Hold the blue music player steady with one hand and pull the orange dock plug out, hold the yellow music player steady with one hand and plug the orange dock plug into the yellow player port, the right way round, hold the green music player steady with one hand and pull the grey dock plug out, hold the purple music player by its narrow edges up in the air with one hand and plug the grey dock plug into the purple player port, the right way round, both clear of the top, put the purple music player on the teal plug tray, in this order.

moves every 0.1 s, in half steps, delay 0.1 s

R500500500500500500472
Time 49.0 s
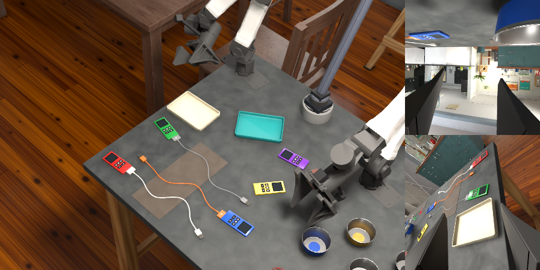C549 R486817605460526412430554548075 L568820462422543455541481411075

R500500500512492525500 L493504500500506497500
R500500500529482564500 L484508499503514492481
R500500500542472590500 L473510501504522488500
R499500502547470601500 L467508499502528487500
R498500503547470604500 L461510500503532485500
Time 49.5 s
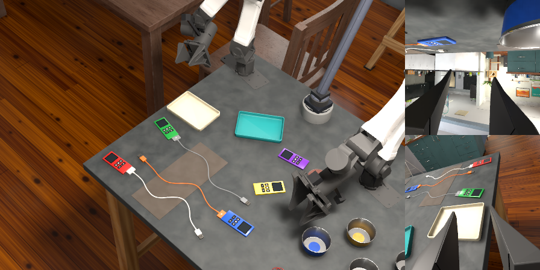C549 R486817604461526412410508542047 L565822462420548464530481407056

R498500503547470604500 L460514501504534483500
R498500503549470605500 L461516504505536482500
R497500500549470605500 L462518505505534482500
R498502499545470603500 L463516504505534482500
R498500499547468604500 L462516505505534482500
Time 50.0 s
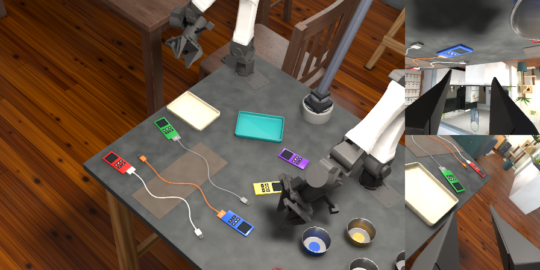C549 R486817605460527412438422505047 L554825463421560490499482402056

R497498500549468605500 L462514505504534483500
R497496500549468605500 L464516506504534483500
R499498502547468604500 L463516504505534482500
R500498500547468604500 L463516504505536482500
R500498500547470604500 L464516506505536482500
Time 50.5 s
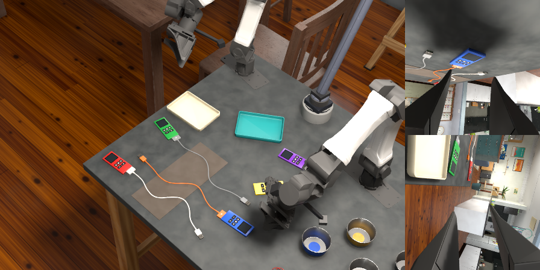C549 R486817605460526412526411462047 L545829463431571513469487406056

R501498498547470604500 L465518508505534482500
R507504483538472578500 L467520506504534483500
R514508459525476544500 L466522503504534483500
R520510436516476519500 L473520503504530483500
R523512418516474511500 L482518505504522488500
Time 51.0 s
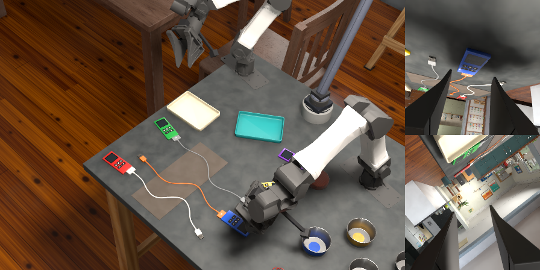C549 R488818599465528411580461456047 L536834463448579533442496419056

R525514408516472511500 L492512504503514492500
R528518405516472509500
R528518405516472509500
R528512405516470511500 L498502503501502498500
R527510402517470514500
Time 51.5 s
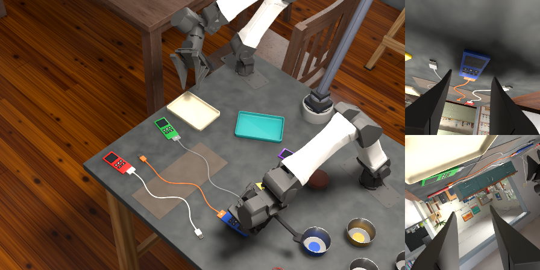C549 R494821576484538409592473472047 L535835464455581538436500423056

R524510402517470514500
R527512402515468513500
R529512403516468511500
R529514403518468513500
R529516403518470513500
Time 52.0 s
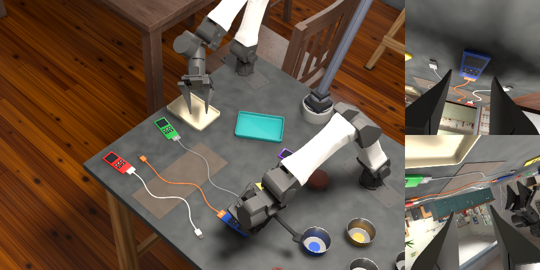C549 R501824552503550414599486495047 L535835464455581538436500424056

R530518404516470511500
R531518407518470510500
R529518406519468511500
R529518406519468511500
R530520409519470511500
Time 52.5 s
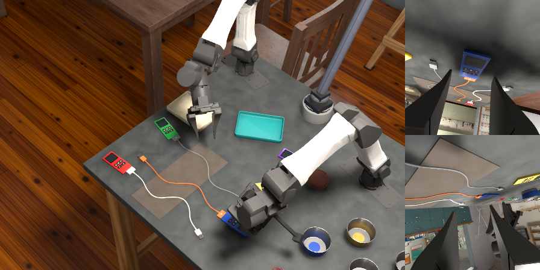C549 R508827528519563424598495520047 L535835464455581538436500424056

R531520410519470511500
R531520407519468511500
R528520407519468511500
R528524407519470511500
R529528410519470511500
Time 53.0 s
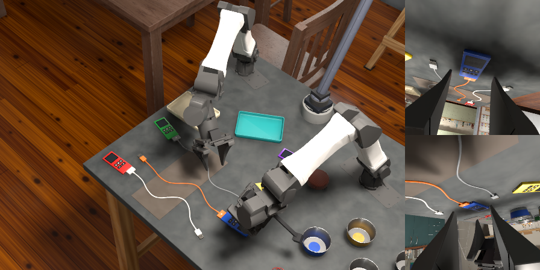C549 R514831504529575440590500544047 L535835464455581538436500424056

R527532426518474510500
R522530447514478508500
R514524476512486504500
R507516490
hold
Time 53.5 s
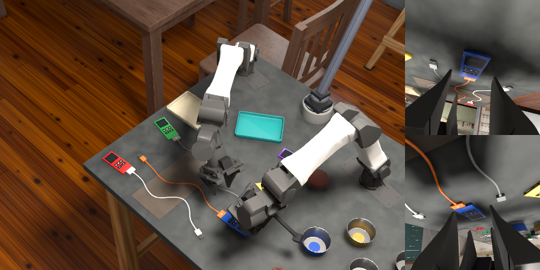C549 R519835490534582453580501559047 L535835464455581538436500424056

hold
L499504502500502500500
L497512500498502506500
L497522500495502511500
L499528504495504511500
L500524503496502509500
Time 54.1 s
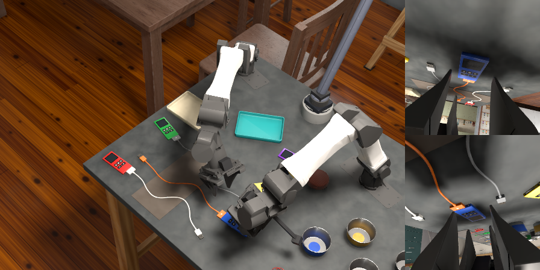C549 R519835490534582454580500559047 L534838463452580537435497424056

L497520500
L497520500500502503500
L498516499
L498514499
L501512498
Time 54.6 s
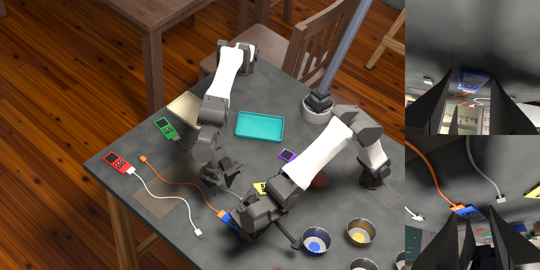C549 R519835490534582454580500559047 L535843464450578537434494425056

L501512498500500500460
L501514498500500500460
L504514498500498500460
L503512502501500498490
L504514501500500497490
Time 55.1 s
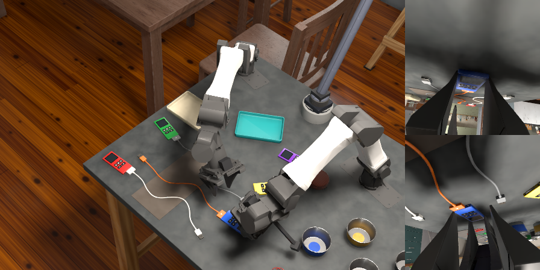C549 R519835490534582454580500559047 L534843464449578537435493425039

L506514499500500497490
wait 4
R510508497500500500500 L503490502500506497500
R515508493500498497500 L503472507498512499500
R516510491500498497500 L503476507498514499500
R514504490497498498500 L502488511500518500500
R512502489 L501498516499522502500
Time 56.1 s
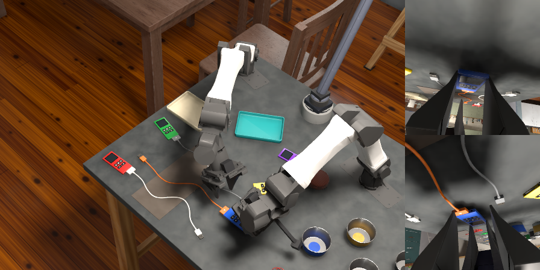C549 R521837488535581454580499560047 L535840465454579540429494430039

R510504492 L500504517500524503500
L500510514500522503500
L499514509502516501500
L499514504500510500500
L498512503
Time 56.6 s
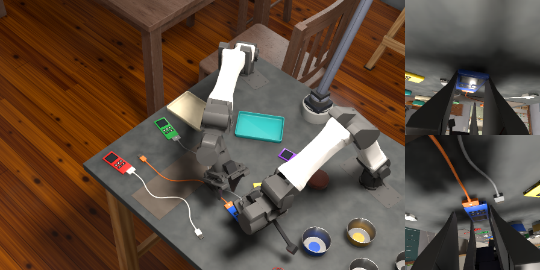C549 R522837487536581453580500560047 L536843468460579547419494442039

L498508503
L498510503
hold
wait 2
R509512487
R514520476502502501500
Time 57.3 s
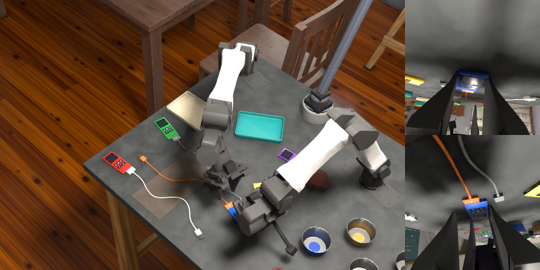C549 R522837487536581453580500560047 L536844468460579547418493443039

R512526479
R508526489
R503520495500500500500
R502514497
R502514501
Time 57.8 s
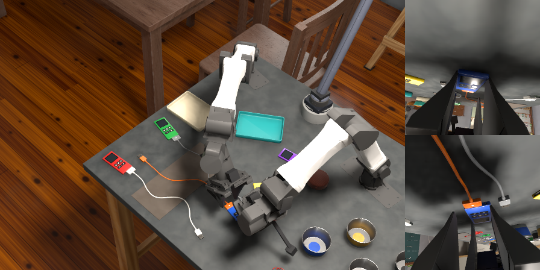C549 R524841483535581452580501560047 L536843468460579547418493443039

R502510501500500500500
R504506498
R505508496497500500460
R501508498499500502460
R503508500500500500466
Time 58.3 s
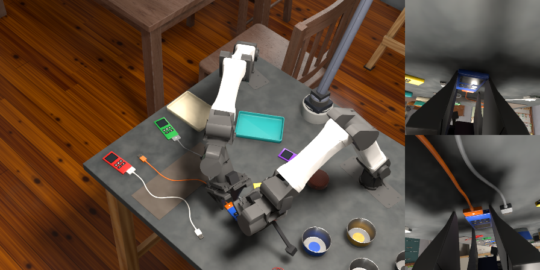C549 R524843483535580452580501560034 L536844468460579547418493443039

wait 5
R482516522511504505500 L516530494497500490500
R465526546521510508500 L534548482492498480500
R455536571532514510500 L552566478488498472500
R439546594542518513500 L567580471484496464500
R424554613553522515500 L569582470485496462500
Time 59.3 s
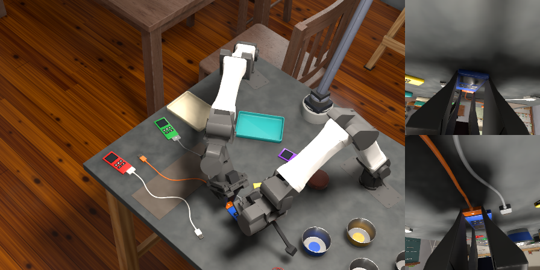C549 R521844486532583454582500558025 L537844467461579546419493442039

R422560621556522515500 L571582472485496462500
R432560611551518511500
R450558592 L568580472
R464550572533510506500 L562574475488496465500
R476538552520504499500 L554568479487496469500
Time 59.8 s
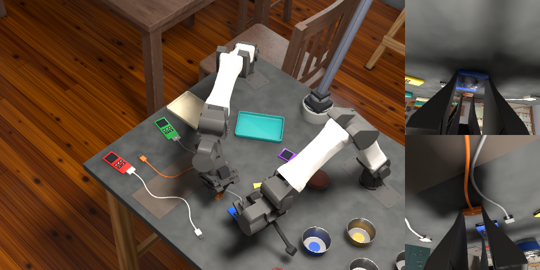C549 R515844493526588461585498553025 L537844467461579546419493442039

R484530540512502496500 L545560480490498473500
R491520528508500496500 L539554486492498477500
R499508516501498496500 L531546490494498481500
R508498503495496494500 L525538493496498485500
R515486489489494492500 L518530495498500489500
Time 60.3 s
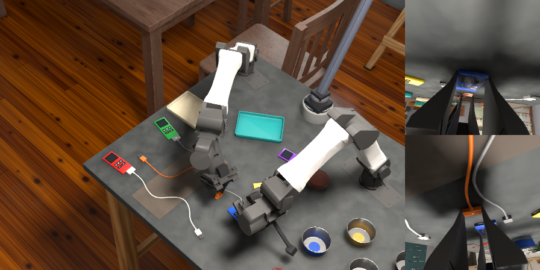C549 R516843492530585457583499556025 L536844467460579546418493443039

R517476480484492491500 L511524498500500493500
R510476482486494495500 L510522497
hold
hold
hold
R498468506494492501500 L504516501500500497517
